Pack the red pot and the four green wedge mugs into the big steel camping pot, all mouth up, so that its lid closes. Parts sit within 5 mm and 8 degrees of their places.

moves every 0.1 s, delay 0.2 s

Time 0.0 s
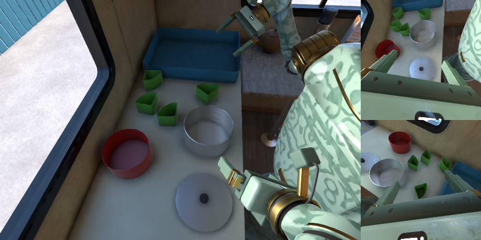C553 R539608423423559477453470583110e621636424 L533602294488567573591537481110e550610198

hold
B499498501
B497493505
B495487509
B493480514
B490474518
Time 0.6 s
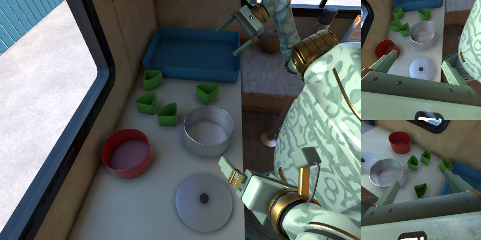C553 R539608425423559476452470582110e621636427 L534602295487567573591537483110e553610200

B488469522
R501500501 B487465525
B486461527
B485459528
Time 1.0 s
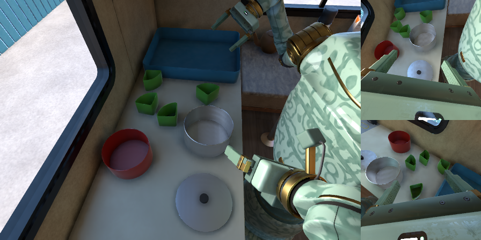C553 R535608433425559472447470579110e617636441 L539602304482567572592537489110e564610210

B485457529
B485457530
B485459529
B485462527
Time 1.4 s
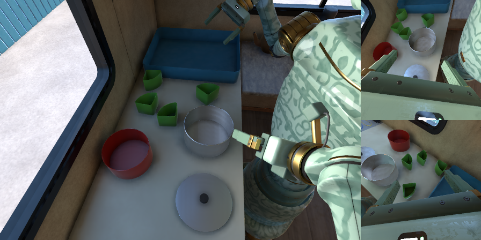C553 R529608445427559465440470574110e610636460 L545602316476567570593537497110e577610224

B487464525
B489468522
B490474518
B492480514
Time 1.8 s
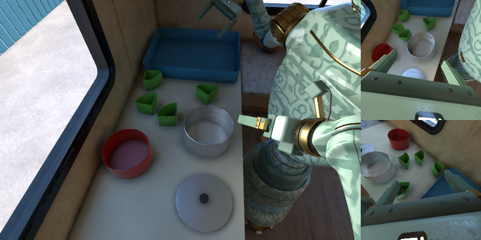C553 R524608454430559459435470570110e603636475 L549602327470567568593537504110e588610238

B495487509
B497493505
hold
hold
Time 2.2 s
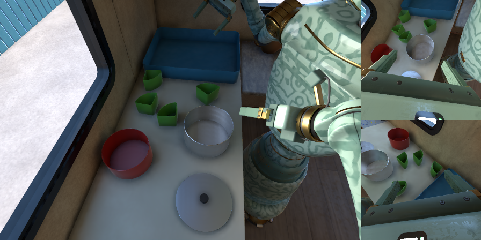C553 R521608458432559457432470567110e600636481 L550602332468567567593537507110e593610244

hold
hold
R499500499
R495499489500498499500
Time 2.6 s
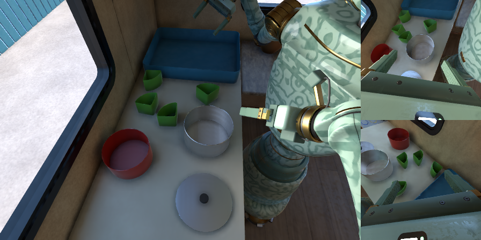C553 R521608458432559457432470567110e600636481 L550602331468567567593537507110e593610244

R489500476500495498494
R483506465500493497500
R480511458499491497485
R479514455499490497500
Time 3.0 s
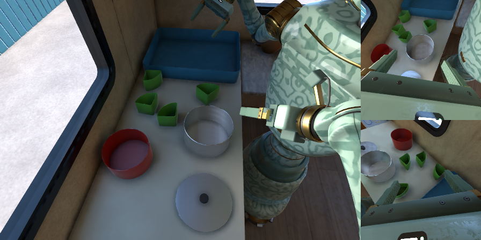C553 R516609448436561453427472563104e594635483 L550602331468567567593537507110e593610244

R479515454499491497492
R479516454499491497500e468498499
R479517454499490497492
R479517454499490497500
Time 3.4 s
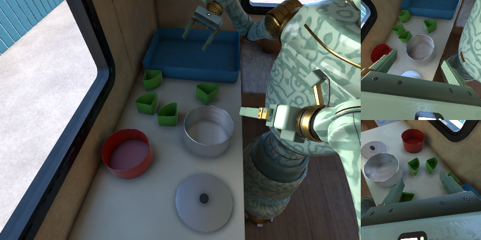C553 R507616429447564444418477552087e581633484 L550602331468567567593537507110e593610244

R479517454499490497491
R479516454499491497500
R479516454499491497492e460494488
R479517454499490497500e460499481
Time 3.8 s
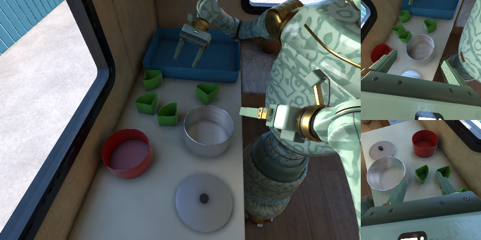C553 R497624409459566437410482540070e565629483 L550602331468567567593537507110e593610244

R479516454499490498492e461502475
R479516454499490497500e462506469
R479516454498490497491
R479516453498491497500
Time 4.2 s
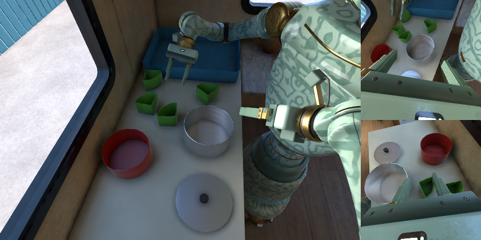C553 R487632390471568432405487527054e547629473 L550602331468567567593537507110e593610244

R479516453499491497492
R479517454499490497500
R479517454499490497492
R480518454499491497500e478502451
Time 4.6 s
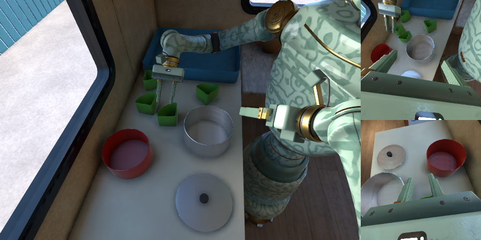C553 R478640371485568428401492513037e534631456 L550602331468567567593537507110e593610244

R481519455499491498497
R482521457499491498500
R483522461499491497500
R487522471500493498500
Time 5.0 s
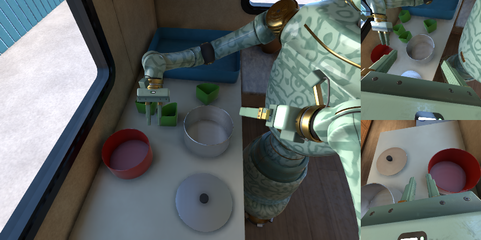C553 R469649352499568426400497499026e524630436 L550602331468567567593537507110e593610244

R493519481500496499500
R498511491499498500500
hold
R500500500500500500500
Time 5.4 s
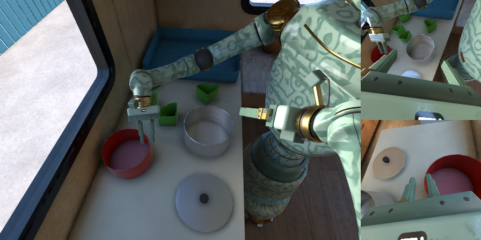C553 R465657344506567426400500491026e521628424 L550602331468567567593537507110e593610244

hold
hold
R499508503501501501500
R498516506
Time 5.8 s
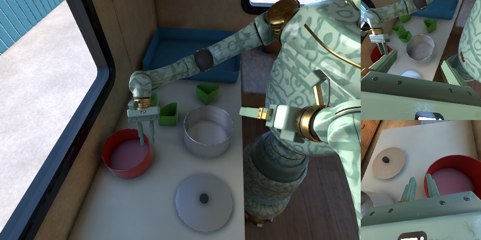C553 R464657343506567426400500491026e521628424 L550602331468567567593537507110e593610244

R498520505
R499520502
R500516500
R501511500
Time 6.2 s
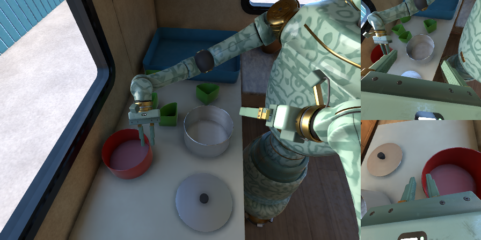C553 R464665345505568427400499492026e522630424 L550602331468567567593537507110e593610244

R501506500
hold
hold
R500499500501501500474
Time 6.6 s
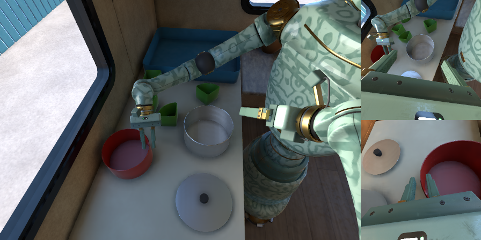C553 R464669345505568427400499492026e523631423 L550602331468567567593537507110e593610244

hold
R500499500500500500500
hold
hold
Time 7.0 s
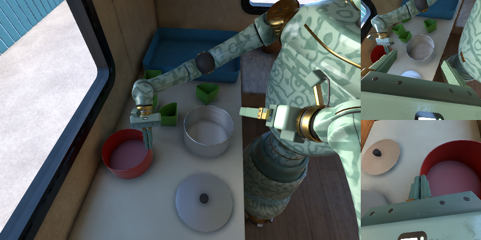C553 R464669345505569427400499493003e523630423 L550602331468567567593537507110e593610244

R501494500
R501488500
R500482501e499498502
R501481501
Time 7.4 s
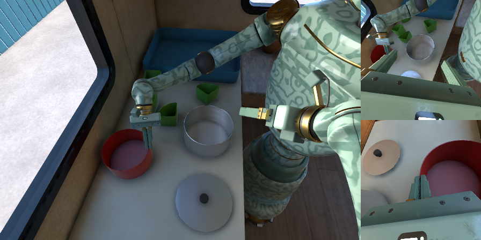C553 R464667345505569427400500493003e522630424 L550602331468567567593537507110e593610244

R501481500
R500484500
R500490501
hold
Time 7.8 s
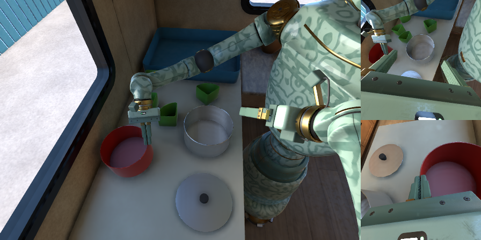C553 R464659345506569427400500493003e521628424 L550602331468567567593537507110e593610244

hold
R500499500500500502500
hold
hold
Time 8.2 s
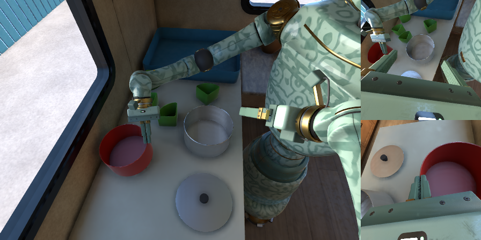C553 R464659345505569427400500493003e521628425 L550602331468567567593537507110e593610244

R503486501499498501500
R506473503499496502500
R515463508500494502500
R525461513500492502500
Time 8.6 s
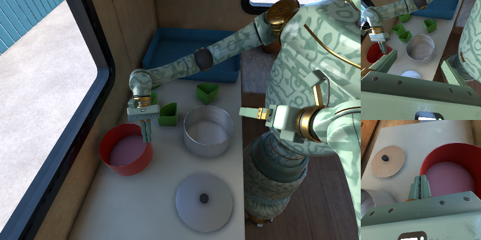C553 R465654346506568427401499490003e520626426 L550602331468567567593537507110e593610244

R535466517499492502500
R541474520499492501500e508505529
R545480522499491501500e511507529
R547485523499491501500e512506530
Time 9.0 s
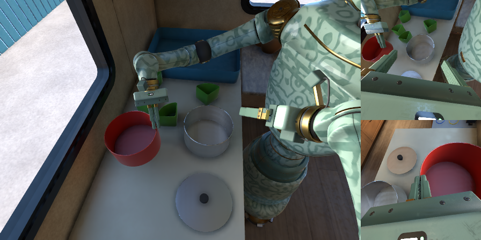C553 R479640352513569428402497479003e521625438 L550602331468567567593537507110e593610244

R548489524500492501500e513505531
R548490524500492501500e514504529
R548490524499491501500
R548490523499491501500
